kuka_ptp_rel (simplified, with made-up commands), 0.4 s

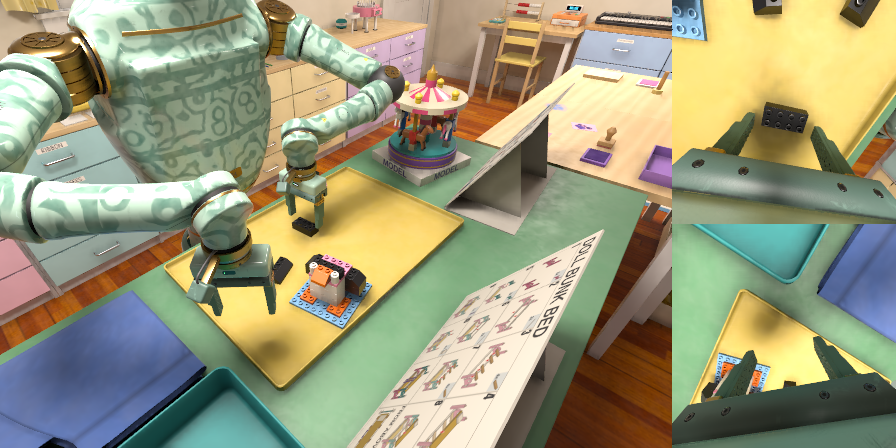R joints 85 43 -90 98 110 -99 -49, 499 -209 116, -1 1 -100, -71 -71 0, 79. L joints 75 30 -102 124 91 -99 45, 318 88 48, -1 0 -100, -99 -12 1, 79. Torso joints 305. Base. Camera 883 -383 598, -55 56 -62, 72 69 -1

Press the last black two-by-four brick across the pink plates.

L: PTP_REL {A1 -2.56, A2 -0.79, A3 -0.60, A4 -2.61, A5 -3.24, A6 1.52, A7 -1.62}
